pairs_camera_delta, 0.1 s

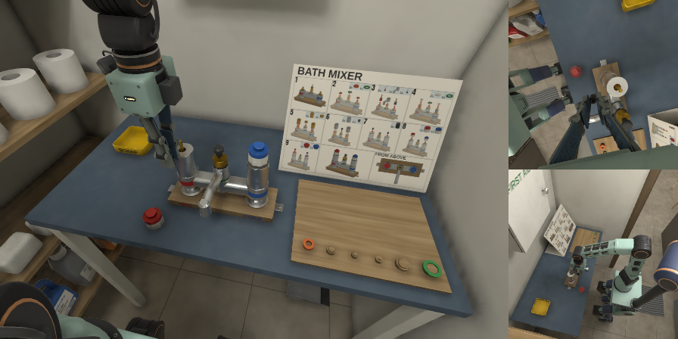R -174 -29 490, -2 70 71, 21 -70 69, 14. Base. Camera 528, 2 -70 -71

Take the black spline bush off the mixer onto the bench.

position x=-4 y=+50 z=+12 rotation rx=-0.3 ry=+0.0 rz=+0.0 grip=-14 | base forward=+0 left=+0 turn_left=+0.0
